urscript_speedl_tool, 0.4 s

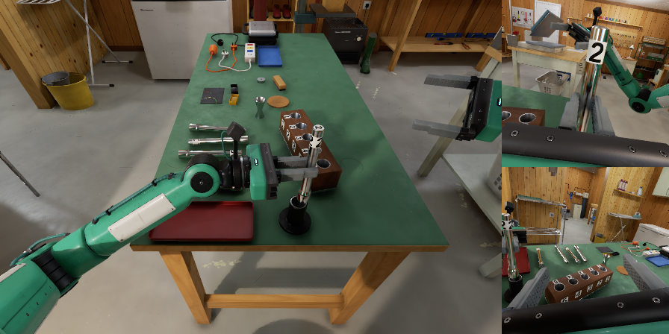R 355 272 461, -87 11 49, 42 -37 83, 110. L 116 358 359, 100 0 10, 10 1 -99, 19. Camera 557, 0 71 71, 100 0 0

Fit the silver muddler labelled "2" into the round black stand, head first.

speedl(in_tool([0.000, 0.000, 0.000, 0.00, 0.00, 0.00]), a=5) # right
rq_move(0) # right
speedl(in_tool([-0.043, -0.009, -0.017, 0.00, 0.00, 0.00]), a=5) # left
rq_move(255) # left
